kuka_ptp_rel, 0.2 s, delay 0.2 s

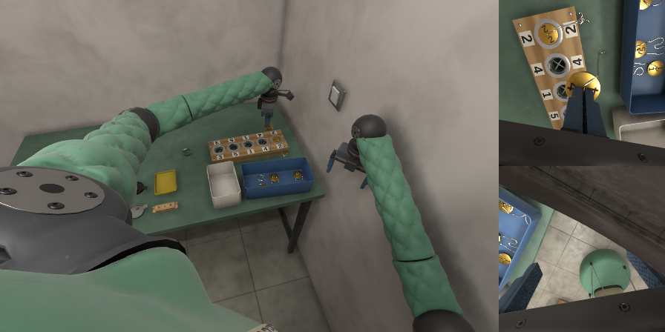R joints 35 5 -42 94 29 -116 49, 735 77 248, 0 0 -100, 0 -100 0, 110. L joints 47 48 -49 80 62 -90 -42, 855 470 218, 0 0 -100, -90 -43 0, 2. Torso joints 946. Camera 130 52 901, 53 38 -76, 58 -82 0

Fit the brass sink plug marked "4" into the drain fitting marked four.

L: PTP_REL {A1 -1.09, A2 -1.63, A3 -0.69, A4 -3.91, A5 -1.18, A6 3.32, A7 -3.10}
L: GRIP(0.0)
